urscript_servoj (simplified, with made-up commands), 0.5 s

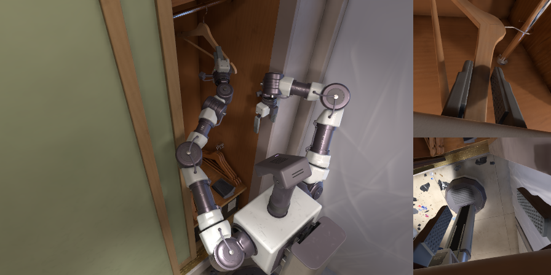R joints -13 146 31 103 -79 54 132, 409 -334 726, 0 0 -100, 0 -100 0, 104. L joints 112 -11 -77 59 -1 -39 -12, 675 -264 1026, 78 -50 37, -42 3 91, 28. Torso joints 690. Camera -200 493 1657, 55 -43 -71, -63 -78 -2
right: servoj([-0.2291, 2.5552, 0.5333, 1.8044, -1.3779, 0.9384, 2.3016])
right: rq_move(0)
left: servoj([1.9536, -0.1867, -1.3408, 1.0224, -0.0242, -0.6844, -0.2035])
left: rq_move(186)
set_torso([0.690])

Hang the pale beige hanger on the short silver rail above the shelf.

right: servoj([-0.2296, 2.5558, 0.5330, 1.8032, -1.3779, 0.9386, 2.3011])
left: servoj([1.9536, -0.1867, -1.3392, 1.0245, -0.0266, -0.6867, -0.2032])
left: rq_move(148)
